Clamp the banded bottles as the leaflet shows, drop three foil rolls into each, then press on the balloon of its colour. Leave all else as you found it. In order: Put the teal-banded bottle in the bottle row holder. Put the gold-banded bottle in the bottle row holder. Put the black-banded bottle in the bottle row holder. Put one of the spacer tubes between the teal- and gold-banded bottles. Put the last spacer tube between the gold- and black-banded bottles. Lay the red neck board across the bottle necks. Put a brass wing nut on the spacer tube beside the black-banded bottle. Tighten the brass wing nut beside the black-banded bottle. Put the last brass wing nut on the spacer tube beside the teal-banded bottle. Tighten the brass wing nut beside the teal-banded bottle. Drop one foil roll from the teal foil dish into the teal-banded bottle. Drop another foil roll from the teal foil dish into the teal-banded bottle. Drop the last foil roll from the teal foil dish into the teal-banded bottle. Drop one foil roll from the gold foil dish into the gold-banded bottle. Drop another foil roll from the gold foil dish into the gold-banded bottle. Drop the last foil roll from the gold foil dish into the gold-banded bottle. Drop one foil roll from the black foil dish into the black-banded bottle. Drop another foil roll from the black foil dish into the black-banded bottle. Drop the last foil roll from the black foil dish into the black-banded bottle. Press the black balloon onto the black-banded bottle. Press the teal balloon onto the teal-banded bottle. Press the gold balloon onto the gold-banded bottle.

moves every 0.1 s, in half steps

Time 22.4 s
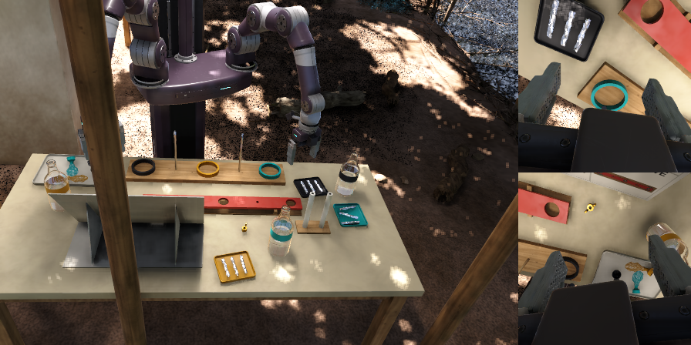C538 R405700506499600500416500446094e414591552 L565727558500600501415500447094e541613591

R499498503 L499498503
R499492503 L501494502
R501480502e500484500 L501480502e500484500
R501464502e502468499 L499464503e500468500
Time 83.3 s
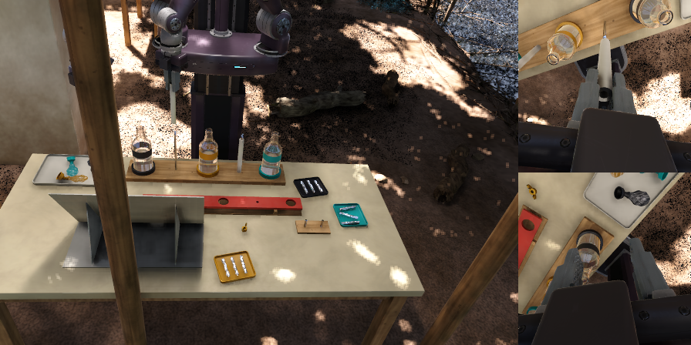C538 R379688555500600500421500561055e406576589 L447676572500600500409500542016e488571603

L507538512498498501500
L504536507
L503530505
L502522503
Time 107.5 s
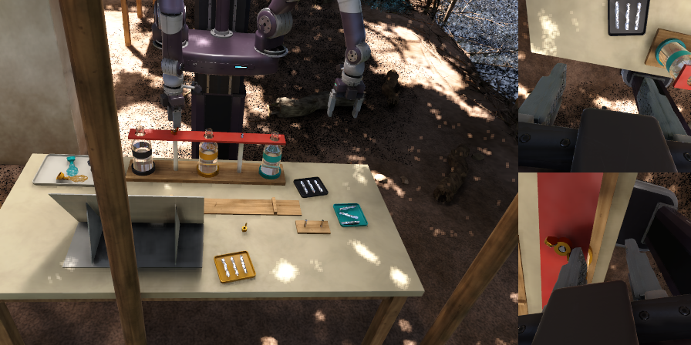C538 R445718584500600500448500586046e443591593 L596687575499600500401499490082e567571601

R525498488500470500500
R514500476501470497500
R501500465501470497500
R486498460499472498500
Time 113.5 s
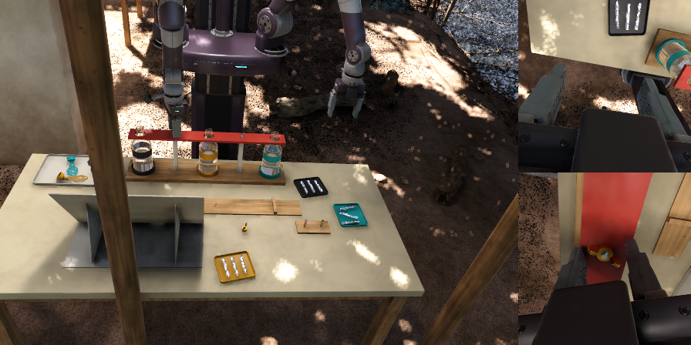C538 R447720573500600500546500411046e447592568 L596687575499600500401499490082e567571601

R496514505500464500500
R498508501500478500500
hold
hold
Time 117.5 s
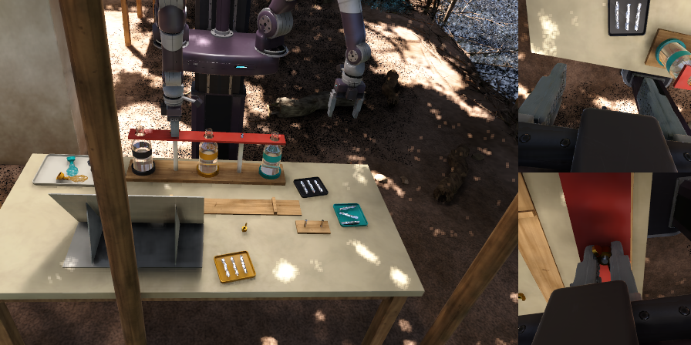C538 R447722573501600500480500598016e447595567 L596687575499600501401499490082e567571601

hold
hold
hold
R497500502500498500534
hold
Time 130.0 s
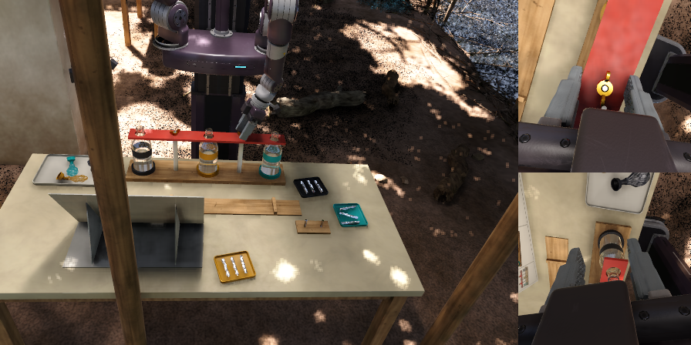C538 R380687555500600500458500591050e404572586 L507719578463592488472502596050e531597574

L506500503504496463500
L506502503509492463500
L505502501511486466500
L506502503513480470500
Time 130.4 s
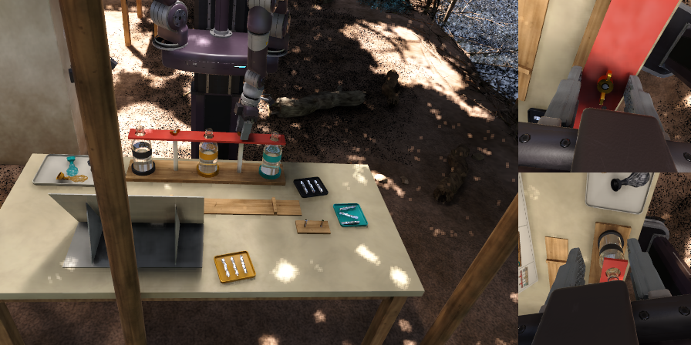C538 R380687555500600500458500591050e404572586 L508719578489599492466503594050e516593580

L507504505514476476500
L505502504512474484500
L503502505509476492500
L502500503505486497500
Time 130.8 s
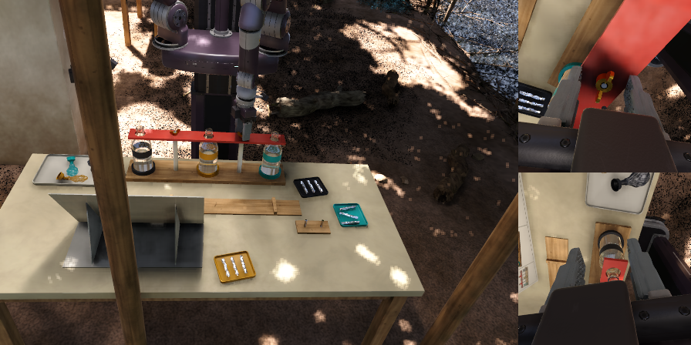C538 R380687555500600500458500591050e404572586 L509720579500600500450500587050e510593582

hold
hold
L502498503500500500500
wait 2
L501500502500500500460
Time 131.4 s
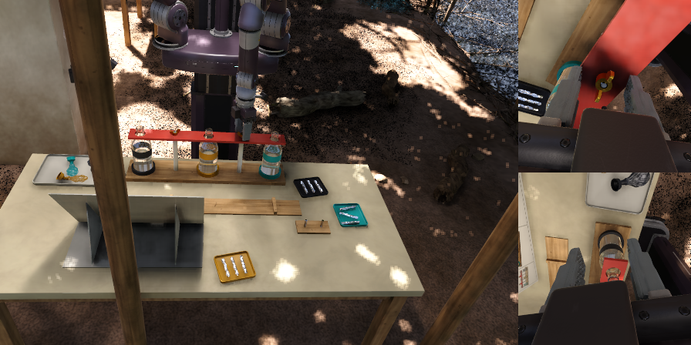C538 R380687555500600500458500591050e404572586 L509720579500600500449500586050e510593581

L501500502501500502460
L501500502501500502460
L504498502500500500483
hold
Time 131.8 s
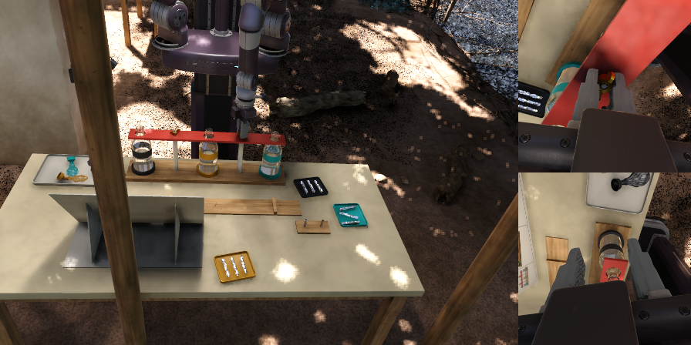C538 R380687555500600500458500591050e404572586 L509720579500600501449499586016e510593581

hold
hold
hold
hold
L502500503500548500500
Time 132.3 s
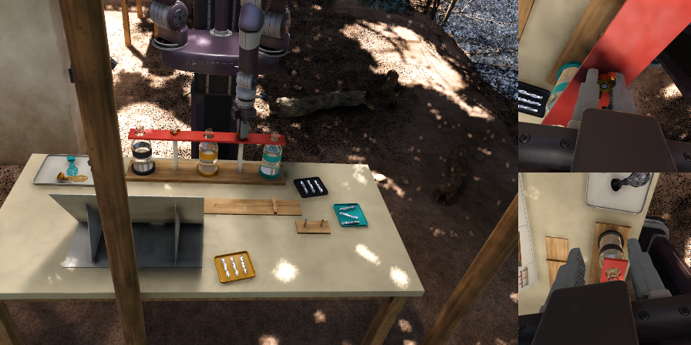C538 R380687555500600500458500591050e404572586 L509720579500600501449500586016e511593581

L502500503500596500500e498500501
L502500503500616500500
Re500500500 L504500502500618500500e498500497
L504500502500618500500
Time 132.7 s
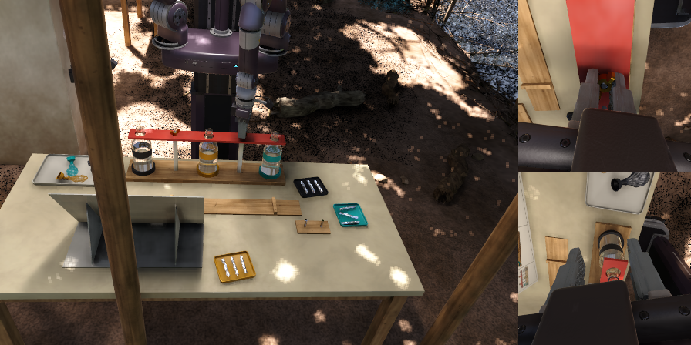C538 R380687555500600500458500591050e404571586 L509720579500600501524499597016e511593582

L504500502500612500500
L504500502500570500500
hold
hold
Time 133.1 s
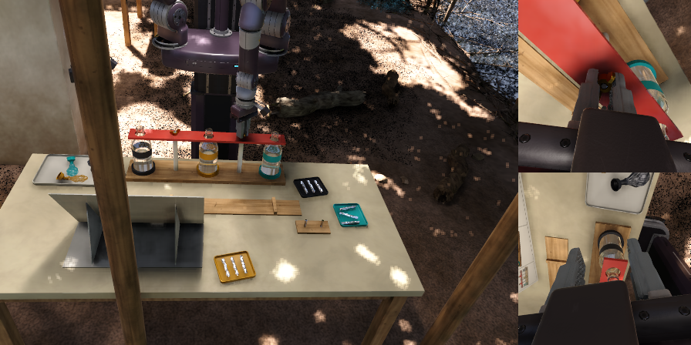C538 R380687555500600500458500591050e404571586 L509720579500600501570499571016e511593582

L503500501500500500500
hold
hold
L501498502500500500500
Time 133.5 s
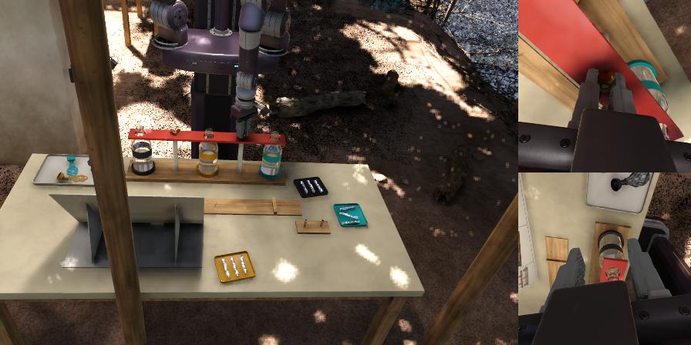C538 R380687555500600500458500591050e404571586 L509720579500600501570499571016e511593582

hold
hold
hold
L503500501500500500530
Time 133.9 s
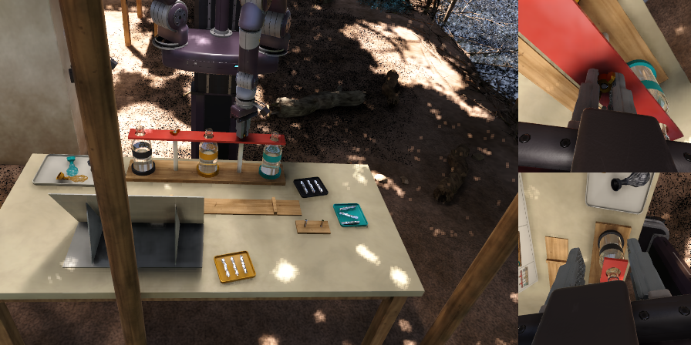C538 R380687555500600500458500591050e404571586 L509720579500600501570499571016e511593582

L502498503
L504488511498496501500
L505480520498494501500
L497484527500486500500
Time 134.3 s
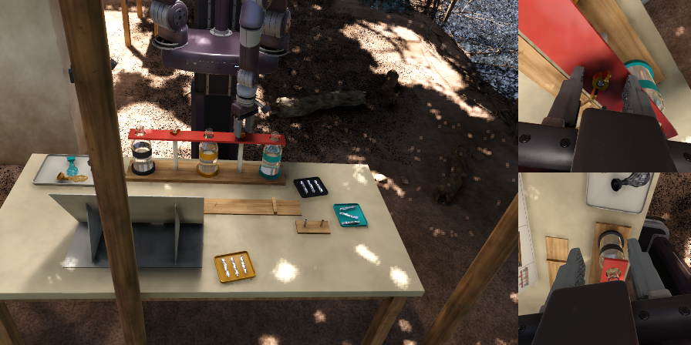C538 R380687555500600500458500591050e404571586 L509718580500600500569500572046e511591584

L487494533500480500500
L487500537500474500500
L493500536500472500500
L508500530500472500500
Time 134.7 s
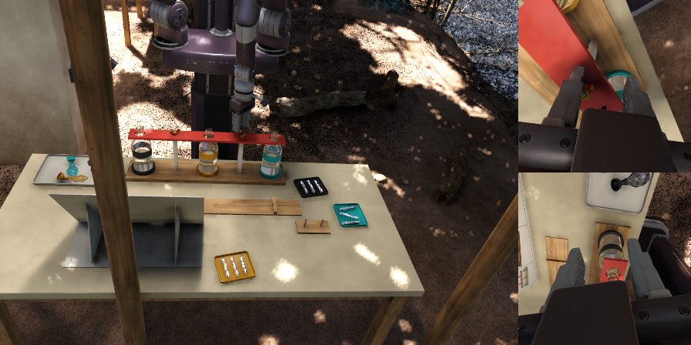C538 R380687555500600500458500591050e404571586 L507718588501600500555500584046e507590587

L519500521500472500500
L532500512501470502500
L539500503501470502500
L540500493500470500500
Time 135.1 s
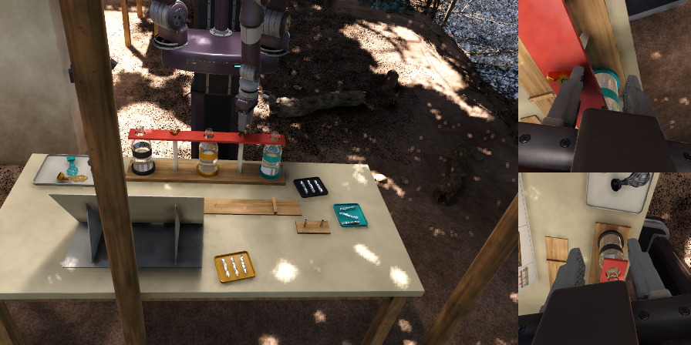C538 R380687555500600500458500591050e404571586 L512718590499600500536500593046e511590586

L537498484499470498500
L524498477499470498500
L510500473500472500500
L494500473500472500500
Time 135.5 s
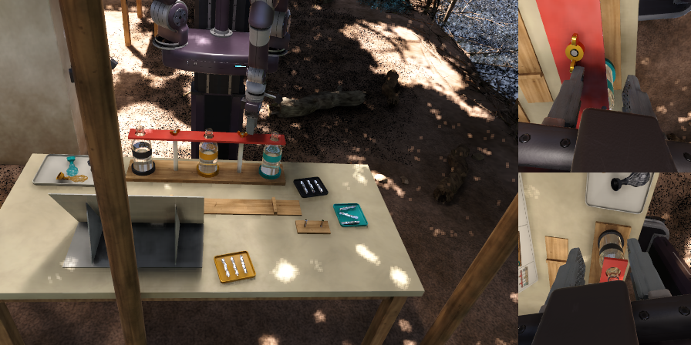C538 R380687555500600500458500591050e404571586 L517718586500600500515500599045e517590584

L479498475499470498500
L464498477499470498500
L454498485498472501500
Re501500502 L448498493498472501500e456500504
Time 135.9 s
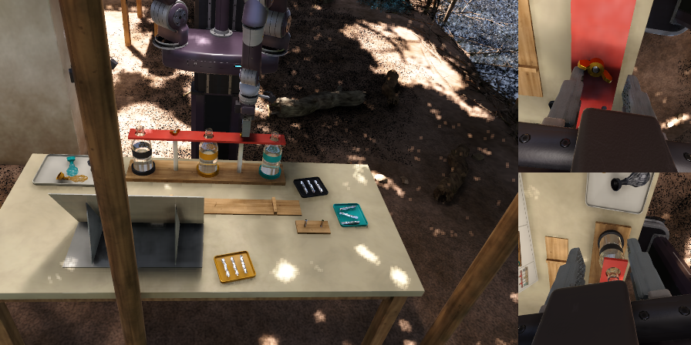C538 R380687555500600500458500591050e404571586 L511718581501600500493500600046e511590584

L447498500498472501500e453500506
L455500510500470500500
L469500518501470502500
L484498525501472502500
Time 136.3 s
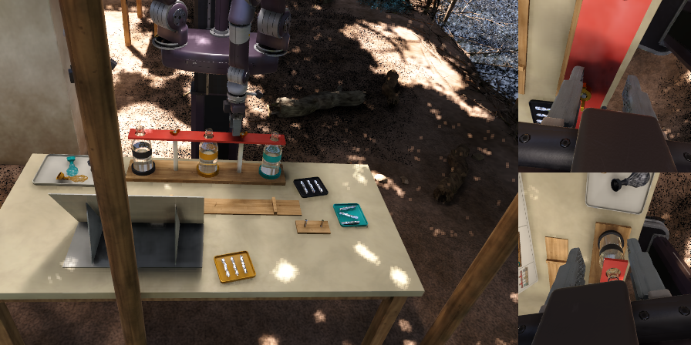C538 R380687555500600500458500591050e404572586 L501718582501600500471500596046e503591586

L498498529499472503500
L514498533500472500500
L525498532500472500500
L534500524500472500500
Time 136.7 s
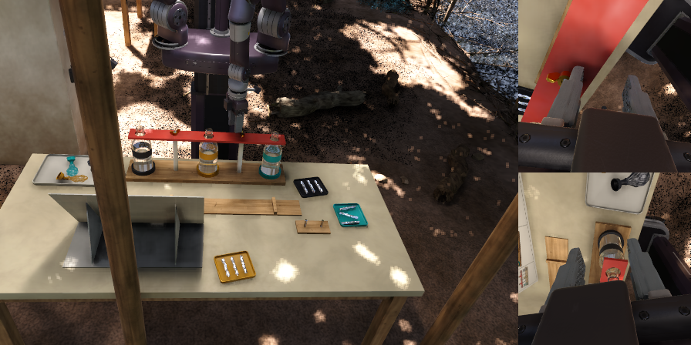C538 R380687555500600500458500591050e404572586 L502718588501600500452500588046e503590589

L540500518500470500500e525502488
L538500506500470500500e526502485
L528500493500470500500e524500486
L516500479500470500500e518500487
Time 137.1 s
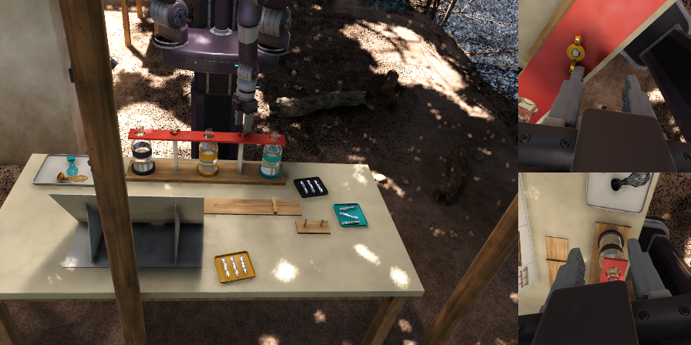C538 R380687555500600500458500591050e404571585 L509718589500600500434500575045e509591587

L505498469500472500500
L493498460500472500500
L483498454500470500500
Re501500502 L472498456497470499500e480500481
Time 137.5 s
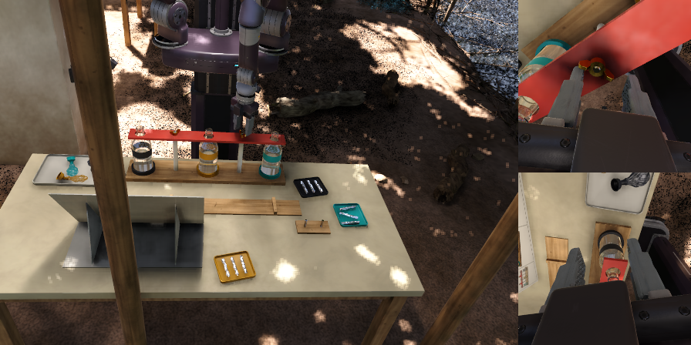C538 R380687555500600500458500591050e404571585 L508718581500600501419500559046e510591584

Re502500503 L466498460497472499500e472500479
Re502500503 L465500474498472501500e471502486
L467500487498472501500
L473498501498472501500
